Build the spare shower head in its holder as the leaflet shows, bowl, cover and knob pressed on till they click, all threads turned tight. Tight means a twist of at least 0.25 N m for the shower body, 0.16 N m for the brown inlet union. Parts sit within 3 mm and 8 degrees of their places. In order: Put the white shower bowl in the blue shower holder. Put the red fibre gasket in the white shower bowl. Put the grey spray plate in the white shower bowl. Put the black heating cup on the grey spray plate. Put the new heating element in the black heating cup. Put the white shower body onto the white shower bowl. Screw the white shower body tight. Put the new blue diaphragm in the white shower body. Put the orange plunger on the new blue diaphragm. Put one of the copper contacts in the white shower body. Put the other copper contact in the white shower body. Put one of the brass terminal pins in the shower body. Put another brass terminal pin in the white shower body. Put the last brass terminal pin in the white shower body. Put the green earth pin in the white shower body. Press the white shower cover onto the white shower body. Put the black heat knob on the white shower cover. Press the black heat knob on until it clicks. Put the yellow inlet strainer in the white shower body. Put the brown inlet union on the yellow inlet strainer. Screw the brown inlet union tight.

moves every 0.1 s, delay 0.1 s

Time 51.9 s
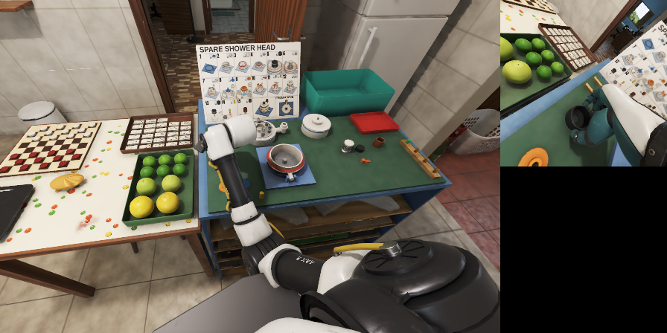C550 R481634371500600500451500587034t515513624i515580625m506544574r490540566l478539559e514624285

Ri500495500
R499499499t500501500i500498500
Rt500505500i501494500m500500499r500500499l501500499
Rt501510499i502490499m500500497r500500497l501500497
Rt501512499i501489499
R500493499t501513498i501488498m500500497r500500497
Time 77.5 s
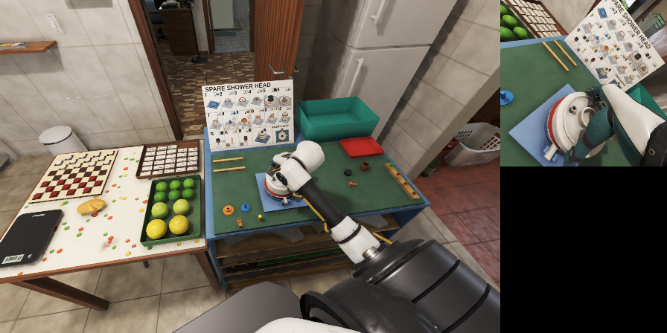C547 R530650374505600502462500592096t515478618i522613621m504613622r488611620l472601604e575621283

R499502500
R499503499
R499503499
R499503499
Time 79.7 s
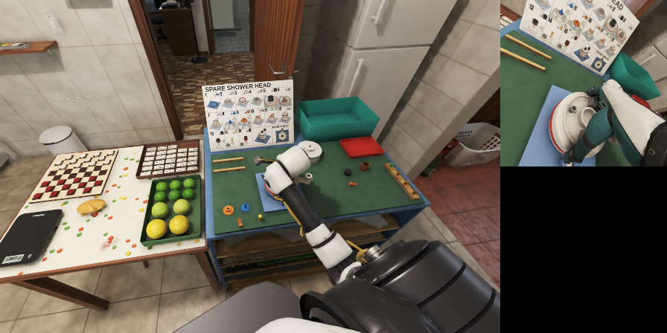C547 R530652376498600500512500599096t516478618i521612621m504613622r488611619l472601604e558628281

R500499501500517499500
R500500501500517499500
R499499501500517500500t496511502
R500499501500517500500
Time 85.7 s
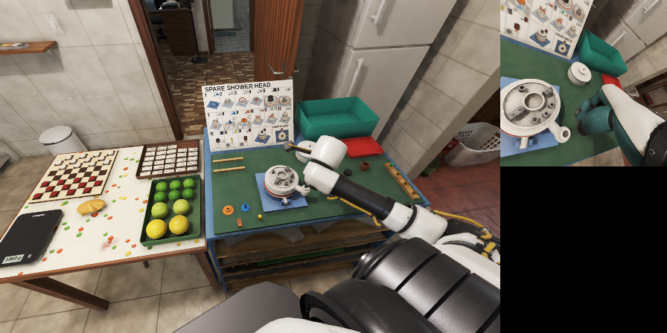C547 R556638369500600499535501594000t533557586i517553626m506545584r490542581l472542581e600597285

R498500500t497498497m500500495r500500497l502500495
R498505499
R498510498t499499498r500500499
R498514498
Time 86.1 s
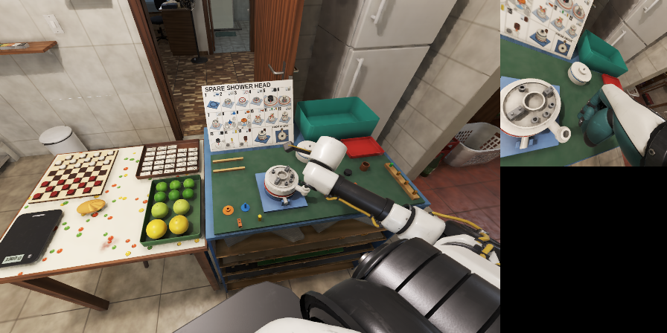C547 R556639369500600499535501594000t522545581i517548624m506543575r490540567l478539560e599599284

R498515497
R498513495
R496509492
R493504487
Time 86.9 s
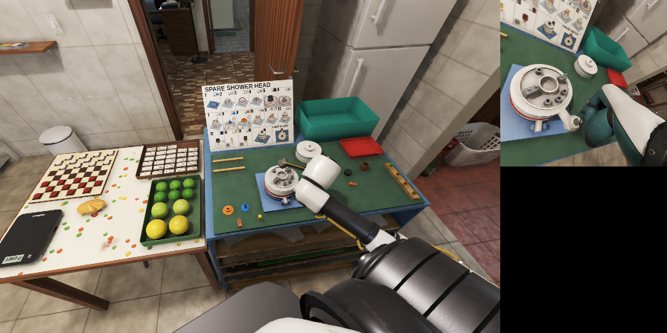C547 R552647361500600500535500594000t521544580i517548625m506543574r490540566l478539559e591613274

R463499483
R460499488
R454500496500500500500i500499500
R449500505
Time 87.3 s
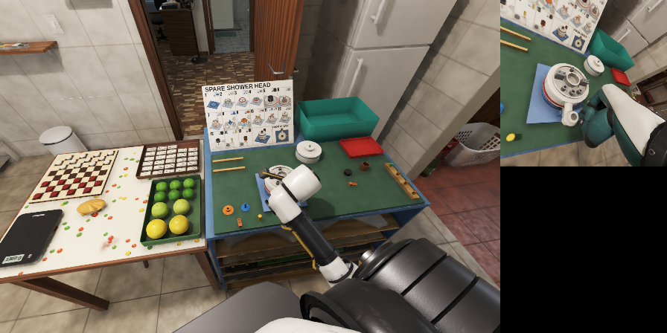C547 R536646352500600500535500594000t521544580i517548625m506543574r490540566l478539559e561631264

R448499518i500498499
R452499530
R461500542
R473500549i500501500
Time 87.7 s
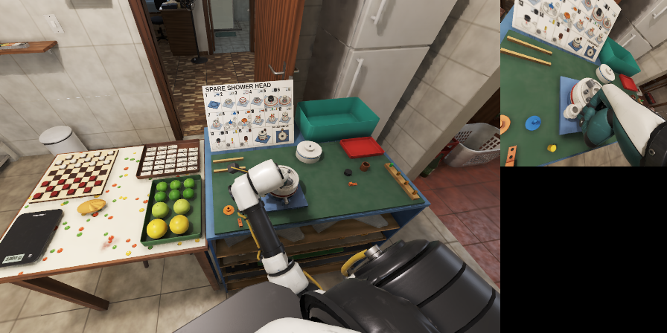C547 R515647359500600499535501594000t521544580i518545624m506543574r490540566l478539559e529634268

R488499554i500501500
R501498556i500502501
R517498553
R530498548
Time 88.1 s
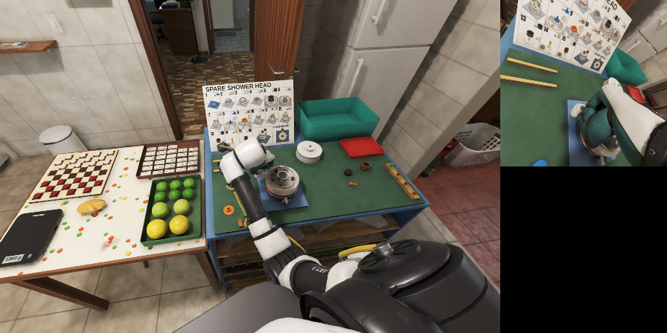C547 R509647381500600499535501594000t521543580i518544623m506543574r490540566l478539559e524627288

R542498537i499503501
R550498526i499504501
R556498512
R557498499
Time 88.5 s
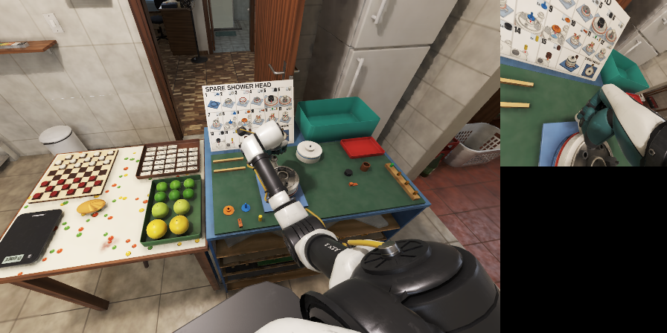C547 R525647399500600499535501594000t521544580i517547624m506543574r490540566l478539559e538621301

R554498484i499504501
R549498472
R540498460
R530498451i499505502
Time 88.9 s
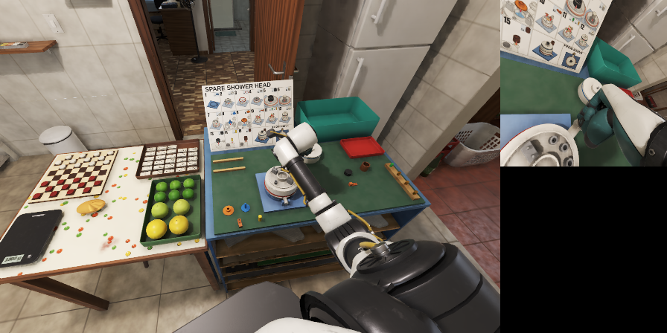C548 R546647395500600500535500594000t521544580i517546624m506543574r490540566l478539559e564620296

R515498445
R501498442
R485499444i499502500
R473499449i499502500
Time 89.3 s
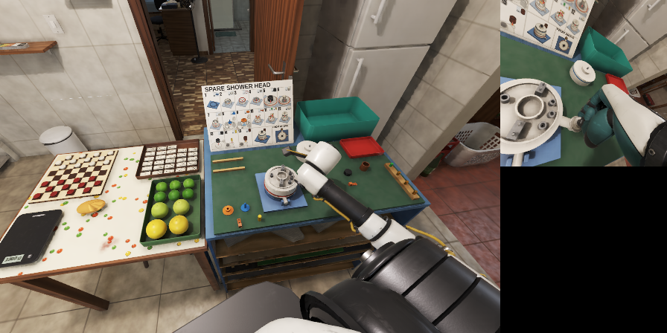C547 R556647371500600501535500594000t521544580i517552626m506543574r490540566l478539559e592610281

R466500461i499500500
R464500474i500498500
R462500481
R458500489i500498499
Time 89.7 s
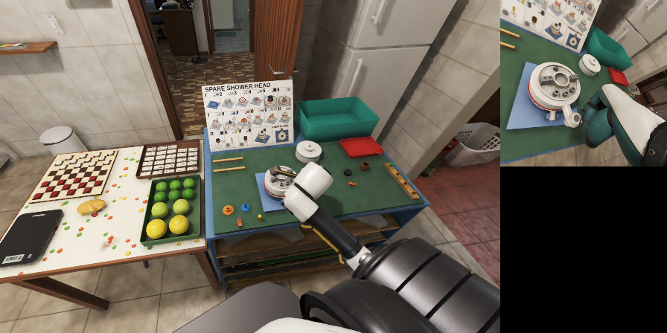C547 R544647354500600500535500594000t521544580i516554626m506543574r490540566l478539559e578624267

R454499496i500496499
R451499506i501495499
R449499518
R454499531i500497499
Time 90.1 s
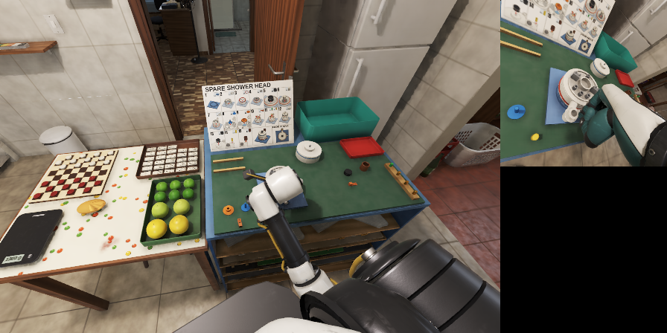C547 R525647353500600500535500594000t521544580i517549625m506543574r490540566l478539559e542635263

R461499541i500497499
R473499550
R486499555i500499500
R502499556i500501500
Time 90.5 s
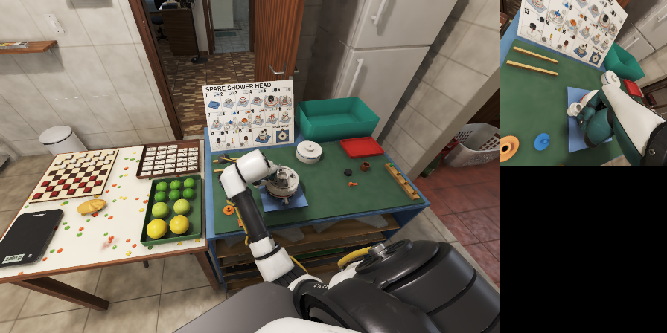C547 R509647369500600499535501594000t521544580i518545624m506543574r490540566l478539559e524631277

R516499553i500502501
R530498547i500502501
R541498538
R550498526i499503501
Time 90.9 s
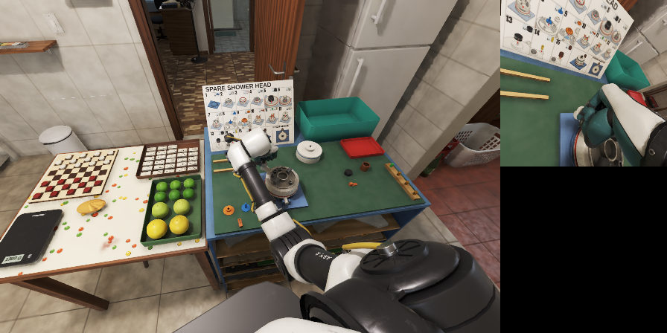C547 R515648392500600499535501594000t521544580i518545624m506543574r490540566l478539559e529624296

R556498513
R555498500i499503501
R548497490
R538498483
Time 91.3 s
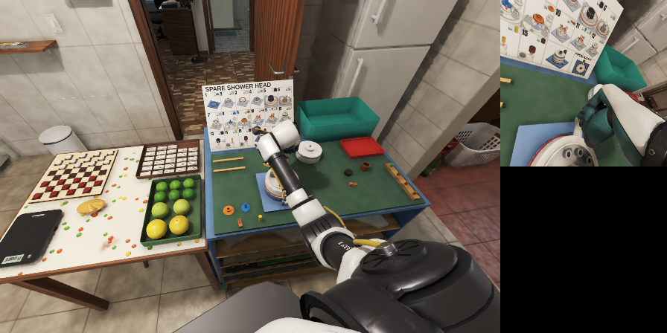C548 R534648400500600499535501594000t521544580i517547624m506543574r490540566l478539559e549620301

R528498480
R519498481
R511498485i500499500
R506498491
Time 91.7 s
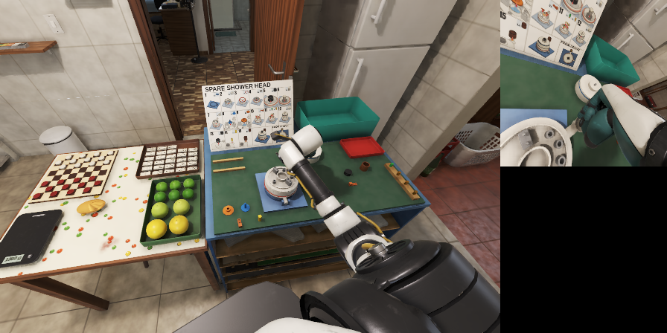C547 R550648392500600500535500594000t521544580i517549625m506543574r490540566l478539559e567619295

hold
Ri500499500
Ri500499500
R499499499
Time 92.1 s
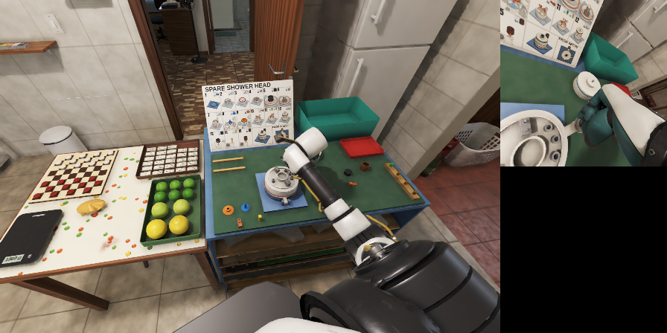C547 R552648390500600500535500594000t521544580i517549625m506543574r490540566l478539559e570619293

hold
hold
R499498498
hold
hold
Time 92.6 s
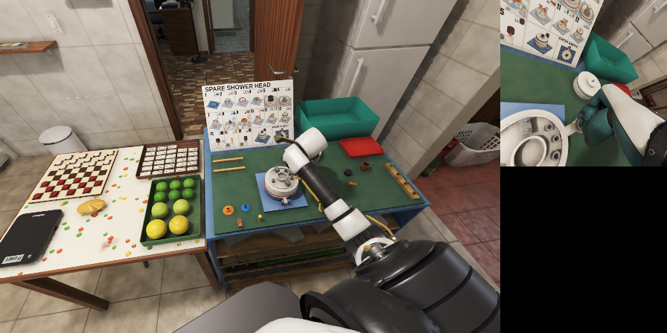C547 R552648390500600500535500594000t521544580i517548625m506543574r490540566l478539559e570619293

hold
R500498498
R501498496
R502499495
R503499495
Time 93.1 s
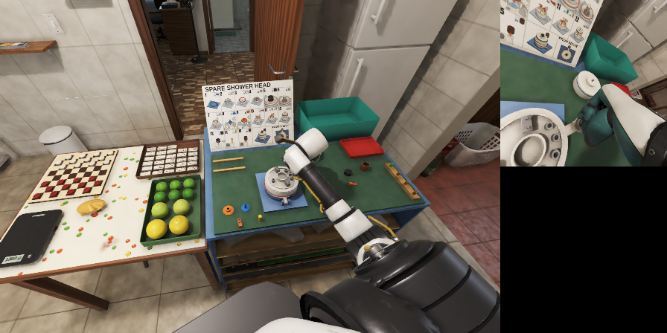C547 R552648389500600500535500594000t521544580i517548625m506543574r490540566l478539559e571618292

R503498495
R502498495
R501498495i500499500
R501499495
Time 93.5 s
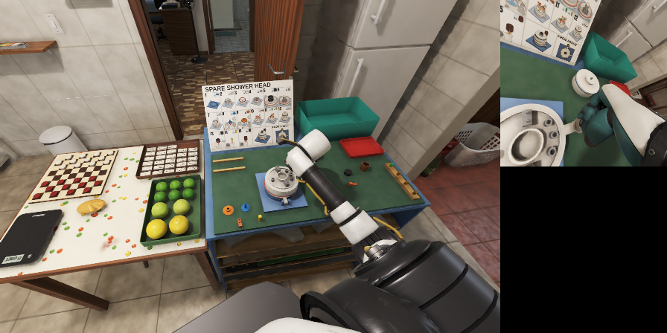C547 R553648387500600500535500594000t521544580i517548625m506543574r490540566l478539559e574618291

R502499494
R502498494
R501498495
R501498495
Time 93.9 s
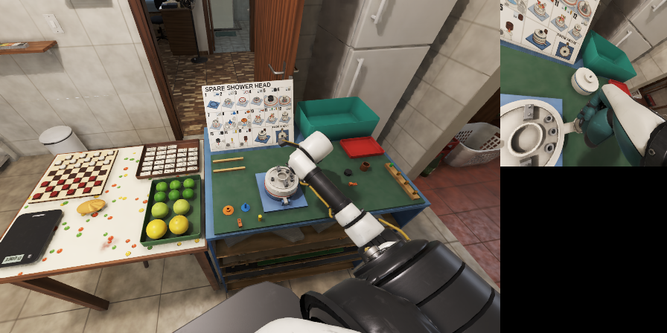C547 R554648385500600500535500594000t521544580i517547624m506543574r490540566l478539559e577617289

R501498494i500501500
R502498494
R502499494
R499498499i500502501
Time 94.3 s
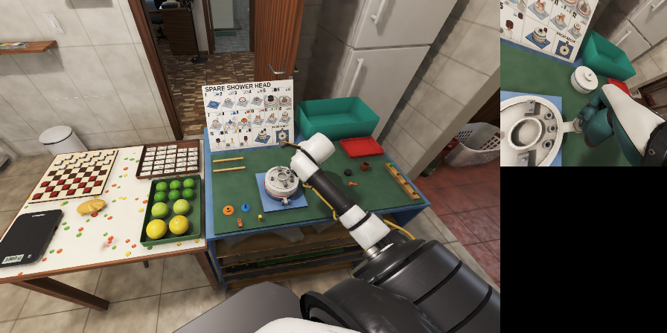C547 R555648383500600500535500594000t521544580i518547624m506543574r490540566l478539559e580616288

hold
R499498500i499502501
hold
Ri500499500
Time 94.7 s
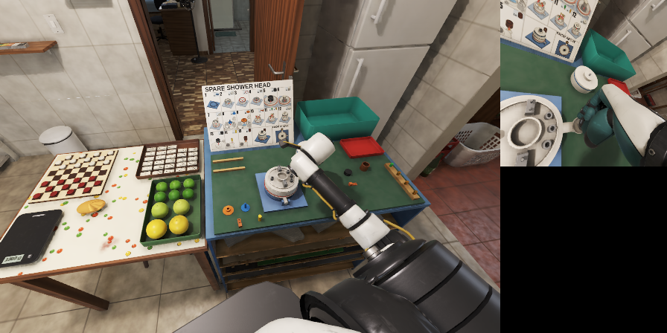C547 R555648384500600500535500594000t521544580i517548625m506543574r490540566l478539559e579616288

hold
Ri500499500
R500499498
R500499496
R500499495
hold
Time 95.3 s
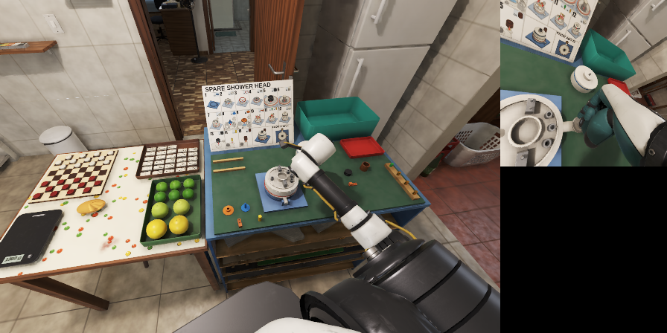C547 R555648383500600500535500594000t521544580i517549625m506543574r490540566l478539559e580616288

R500499498
hold
Ri500497499
R501499497
R501499496
R501499496i501496499
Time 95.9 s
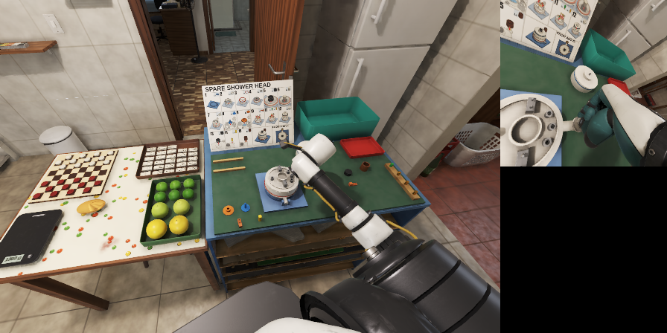C547 R555648383500600500535500594000t521544580i517550625m506543574r490540566l478539559e581615287

hold
Ri501495498
hold
hold
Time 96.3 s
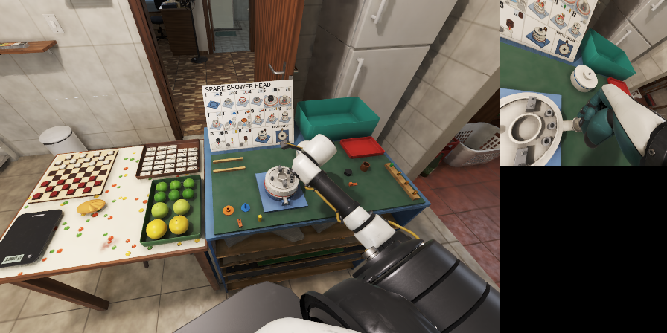C547 R556648382500600500535500594000t521544580i517549625m506543574r490540566l478539559e582615287

R499494500i500497499
R498488504i500497499
R497479505
R498473503i500501500
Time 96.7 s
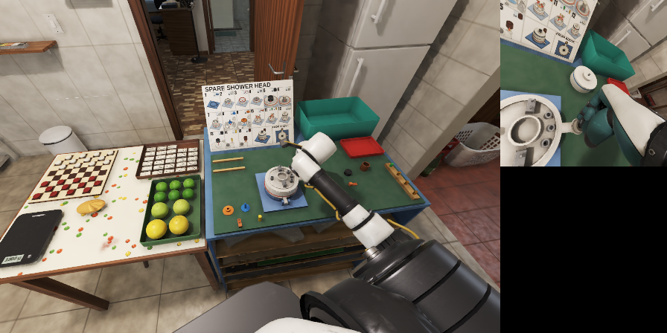C547 R555646383500600500535500594000t521544580i518545623m506543574r490540566l478539559e581615288

R499478501i500502501
R499489500
hold
Ri499502501
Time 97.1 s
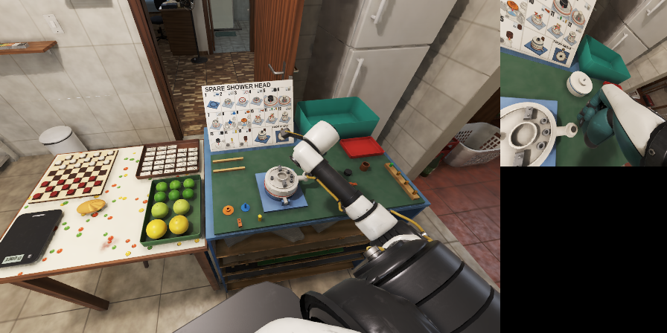C547 R555638384500600500535500594000t521544580i518545624m506543574r490540566l478539559e583612292

hold
hold
hold
R499498500
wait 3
Rt500501503i500504501
Rt499498520i498519504
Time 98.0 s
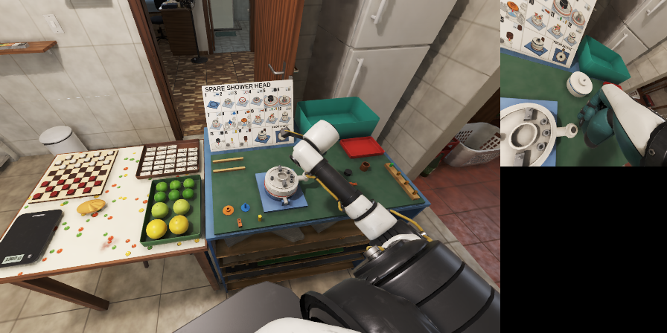C547 R555638384500600500535500594000t521544580i517548624m506543574r490540566l478539559e582612292

Rt496479540i497540504
Rt495455540i498550499
Rt496450524i500540495l501500500
Rt498463506
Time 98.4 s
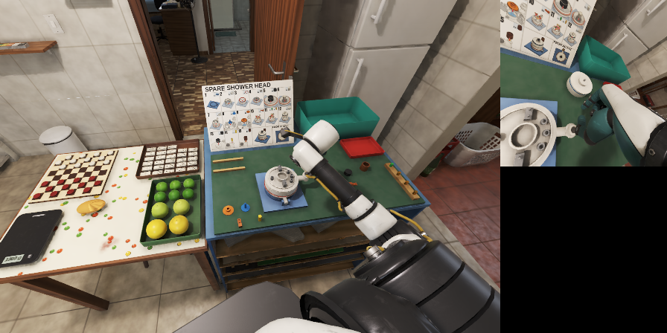C547 R555638384500600500535500594008t519536610i515574629m506543574r490540566l478539559e582612292

Rt499481498
Rt499492498
hold
hold
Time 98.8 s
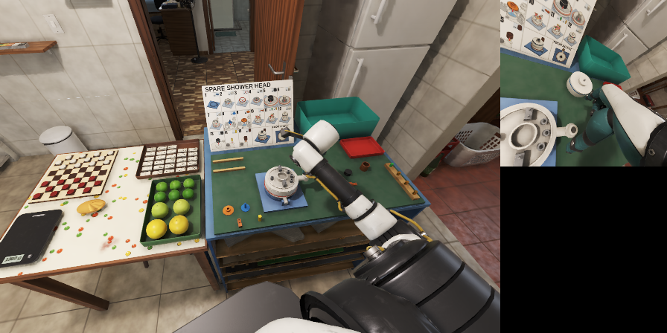C547 R555638384500600500535500594068t515490623i515601625m506543574r490540566l479539559e582612292

Rt500499500
Rt500503501i500499500
R495491498500499500500t500518501i500489500
R490482495500498500500t500517501
R477480488500495500500t500513500
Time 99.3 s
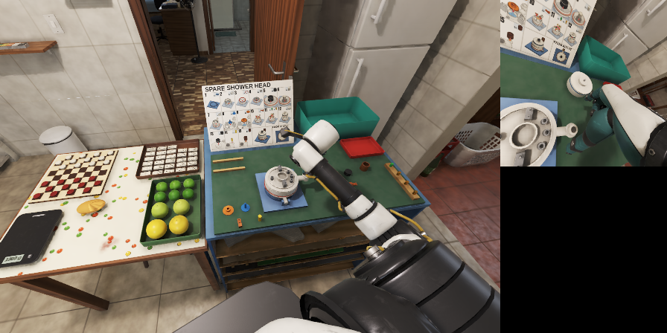C547 R555638384500600499535501594067t515489623i515599626m506543574r490540566l479539559e582612292

R463485481500491500500t500512500i500492499
R456491477500487500500t500514500i500488500
R456496478500483499500t500514500i500488500
R461500480500481499500t500511500i500488500
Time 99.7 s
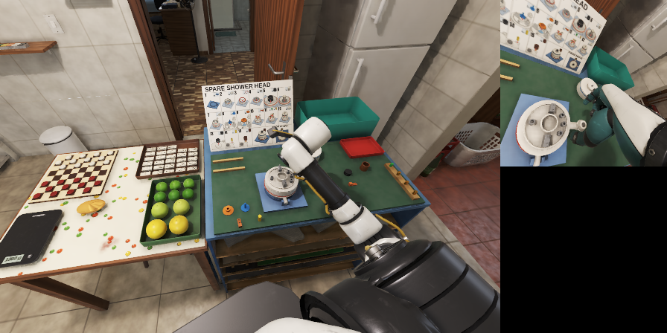C547 R541631377500600500523500597037t515512624i515584625m506543574r490540566l479539559e573618291

R466501482500481500500t500509500i500488500
R470503484499481500500t500508500i500488500
R471504485499481500500t500509500i500493500
R472505486500481501500t500503500i500495500
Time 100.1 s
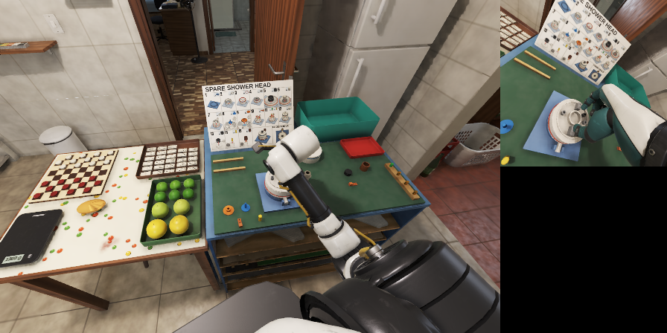C547 R526632370501600500494500600017t515524624i516569626m506543574r490540566l479539559e562625287

R472506486500481501500t500503500i500497500
R471509485500481500500t500501499i500496499
R470511484500481500500t500501500i499498500
R468517483500482500500t500502499i500497499
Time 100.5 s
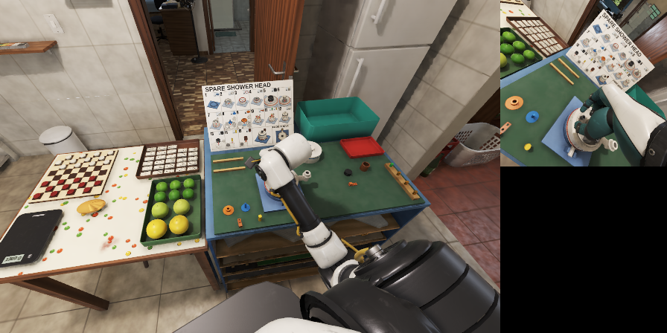C547 R516634364501600500470500595011t515528624i516565626m506543574r490540566l479539559e553629282

R466524482500482501500t500506499i500494499m500500498r500500498l500500499
R470532484500485501500t499500500i500499500m500501500r501500500l501500500
R477537488500489500500t500503499i500497499m500500499r500500499l500500499
R486534492500493500500t500498501i500504501m500500501r500500501l500500501
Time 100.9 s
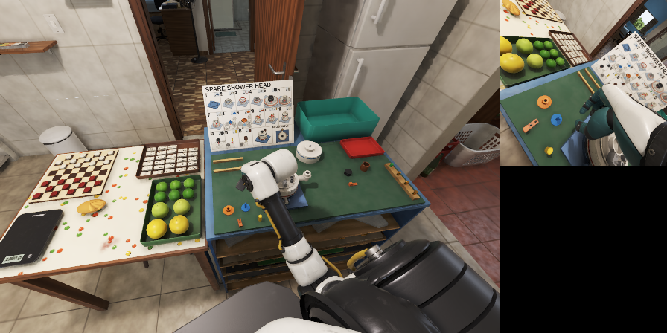C547 R501646357500600500443500582004t515533623i516560625m506543573r490540565l479539559e542633273

R494527496500496500500
R498516499t500498501
R500505499501499500500i499501500
hold
